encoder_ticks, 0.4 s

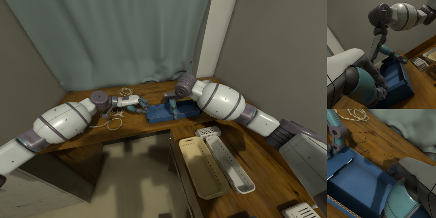R joints 86 43 -57 107 47 -81 45, 767 -146 137, -8 0 -100, 99 15 -8, 119, tips 21 -17 150, 29 138 147, 6 135 152. L joints 85 43 -62 92 126 -44 -65, 759 27 159, 10 -57 -81, -12 80 -58, 0, tips 21 -54 152, 30 -67 155, 6 -70 155. Torso joints 410. Base. Head -9 40. Camera 228 -12 611, 76 -11 -64, -15 -99 0
3031,2537,1399,3269,2581,1121,2560,119,21,-17,150,29,138,147,6,135,152,3018,2543,1347,3093,3483,1544,1303,0,21,-54,152,30,-67,155,6,-70,155,410,0,0,2048,1951,2504

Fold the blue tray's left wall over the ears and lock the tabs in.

3057,2539,1416,3282,2609,1104,2565,119,20,-29,143,30,153,137,6,144,145,3013,2538,1343,3087,3480,1545,1300,0,22,-54,151,30,-62,154,6,-68,154,411,0,0,2048,1951,2503
